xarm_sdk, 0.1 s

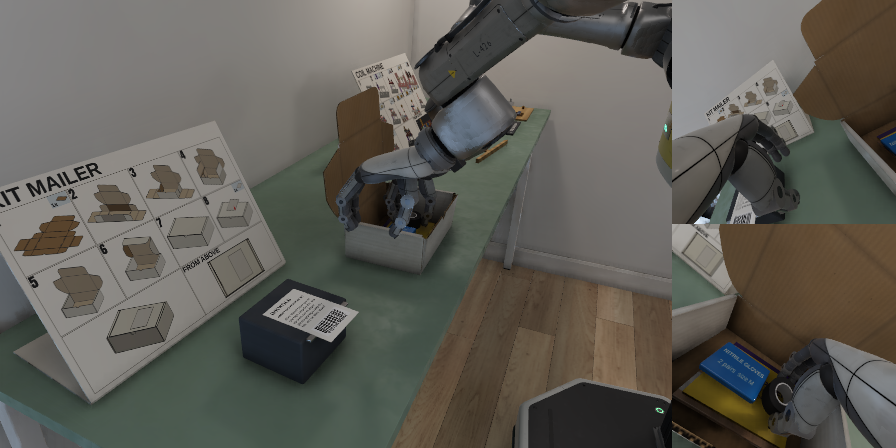R 580 17 817, 2 0 -100, 99 -12 2, 46, tips 13 18 135, 25 80 136, 7 80 136, -11 73 131. L 582 296 934, 15 0 -99, -99 -4 -15, 48, tips 13 -18 134, 25 -83 135, 7 -83 135, -12 -84 131. Base. Camera 405 978 1282, 30 -84 -45, -94 -33 0
right.set_servo_cartesian([579.6, 17.3, 816.8, 178.9, -0.3, 83.0])
right.set_gripper_position(373)
right.move_thumb(13.2, 18.0, 134.5)
right.move_index(25.5, 79.7, 135.8)
right.move_middle(6.8, 79.7, 136.0)
right.move_ring(-11.0, 72.9, 130.9)
left.set_servo_cartesian([582.4, 296.3, 933.6, -171.4, -0.2, -87.8])
left.set_gripper_position(397)
left.move_thumb(13.3, -18.5, 134.0)
left.move_index(24.6, -83.1, 135.3)
left.move_middle(6.6, -83.1, 135.4)
left.move_ring(-11.5, -83.9, 131.1)
base.move(0.0, 0.0, 0.0)

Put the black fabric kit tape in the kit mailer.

right.set_servo_cartesian([579.5, 17.3, 816.9, 178.9, -0.3, 83.0])
right.set_gripper_position(453)
right.move_thumb(12.2, 13.0, 134.4)
right.move_index(25.0, 86.2, 135.8)
right.move_middle(6.8, 86.3, 136.0)
right.move_ring(-11.0, 81.4, 130.9)
left.set_servo_cartesian([582.4, 296.4, 933.6, -171.4, -0.1, -87.8])
left.move_thumb(13.4, -19.1, 133.9)
left.move_index(24.6, -83.2, 135.3)
left.move_middle(6.7, -83.8, 135.4)
left.move_ring(-11.6, -84.0, 131.0)
base.move(0.0, -0.1, 0.0)
